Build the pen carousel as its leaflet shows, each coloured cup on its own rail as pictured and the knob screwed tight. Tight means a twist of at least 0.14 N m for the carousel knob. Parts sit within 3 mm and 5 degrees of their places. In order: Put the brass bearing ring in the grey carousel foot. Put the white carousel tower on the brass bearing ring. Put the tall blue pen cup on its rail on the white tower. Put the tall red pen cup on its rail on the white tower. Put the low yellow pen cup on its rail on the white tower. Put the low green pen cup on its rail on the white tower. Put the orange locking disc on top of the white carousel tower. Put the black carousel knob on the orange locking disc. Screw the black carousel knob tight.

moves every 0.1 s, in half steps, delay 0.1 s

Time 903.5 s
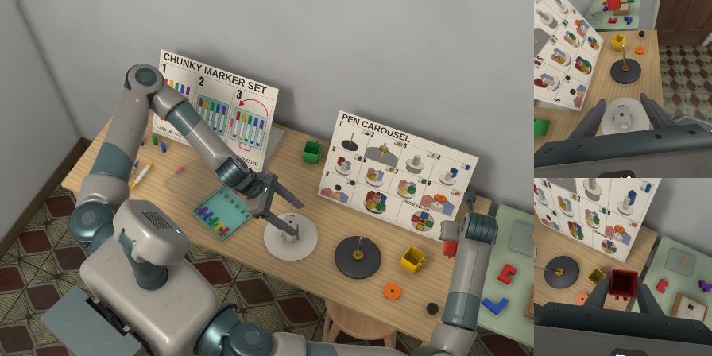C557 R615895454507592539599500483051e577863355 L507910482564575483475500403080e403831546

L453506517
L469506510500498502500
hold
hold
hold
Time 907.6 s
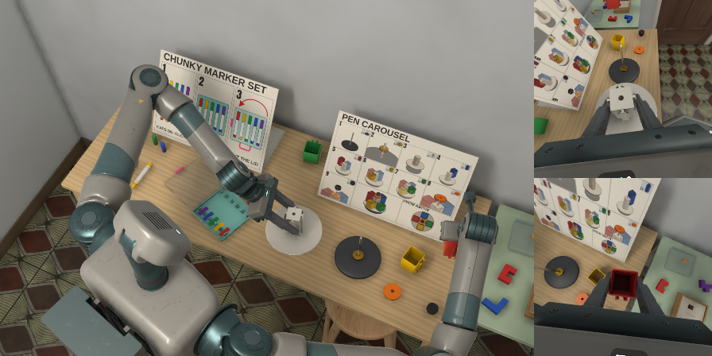C557 R615895454507592539599500483051e577863355 L509907477563576486477500403052e409831544

L506414476e513430487
L503430484e507444488
L501458490
L500480494
L498496496
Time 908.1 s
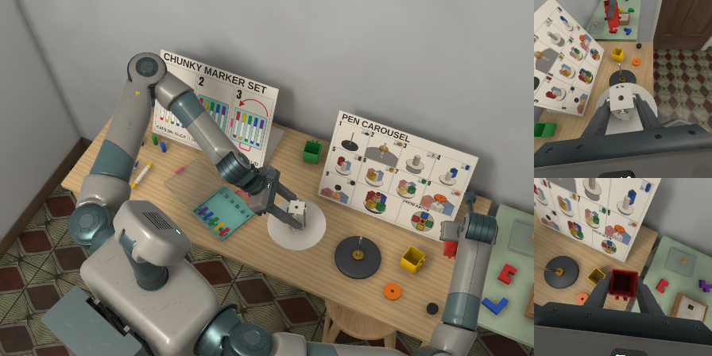C557 R615895454507592539599500483051e577863355 L510892474563576486478500402052e411817542

L498500498
hold
hold
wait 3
L525498494
L555498488e555496482
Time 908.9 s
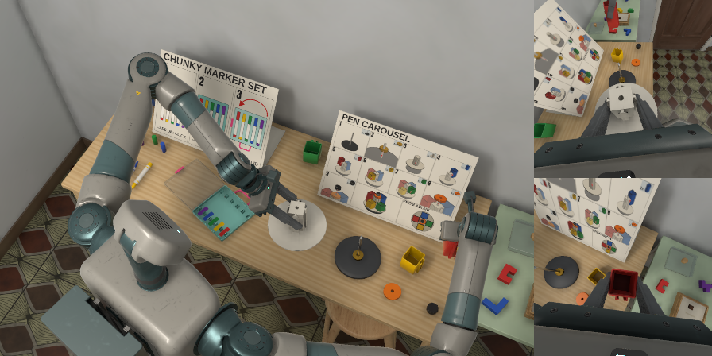C557 R615895454507592539599500483051e577863355 L511892473564576485478500402052e412817542

L586498480e584496470
L600498477502498500500e595496465
L606498476e595496461
L606496478e593500457
L606496478e590498452
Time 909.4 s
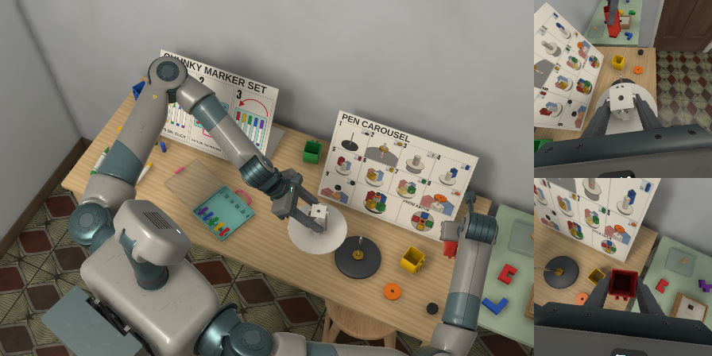C557 R615895454507592539599500483051e577863355 L527893470563576486478500402052e427816536

L606496478e586498450
L606496478e584502448
L598498479
L571504485
L543512491
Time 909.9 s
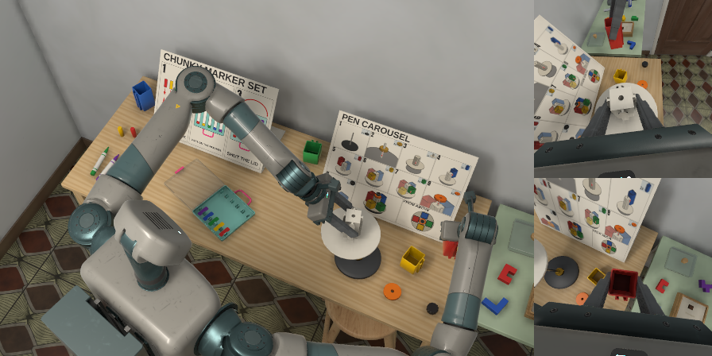C557 R615895454507592539599500483051e577863355 L550893465563577486478500402052e445815526

L516512497
L502506500500500500500
hold
L496498500
hold
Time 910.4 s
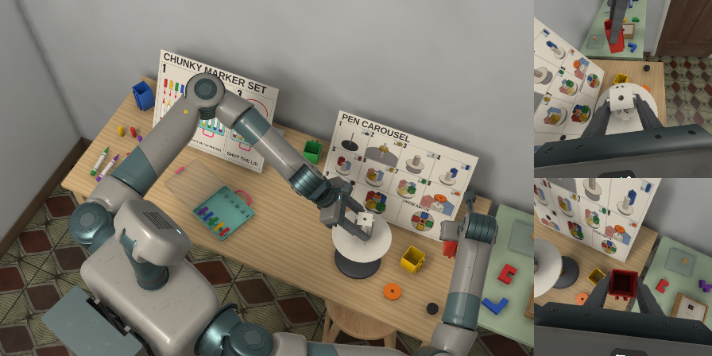C557 R615895454507592539599500483051e577863355 L556895464563576486479500402052e450818523

hold
L498498500
L498502500
L498506500
L498510500
L498510500
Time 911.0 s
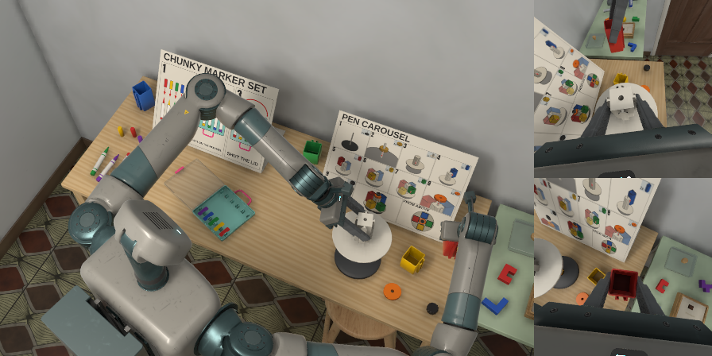C557 R615895454507592539599500483051e577863355 L556896464563577486479500402052e450818523

L496510500
L496510500
L496510500
L496508500
L496496500
